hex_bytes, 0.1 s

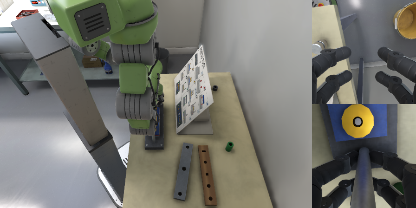R -49 880 739, 0 100 -1, -99 0 11, 9, tips 18 -12 147, 18 13 146, -18 6 144, -18 -6 144. L -85 778 1091, 0 100 0, 17 0 99, 33, tips 19 25 147, 18 -24 146, -18 -24 147, -18 24 146. Base. Camera 927, -4 77 64, 100 5 0

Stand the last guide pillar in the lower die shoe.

7FD80280A800800800FFF8007E780D7FA82881780081980D8007E780D800800800800800800BD2800800800800800800800800800800800800800800800
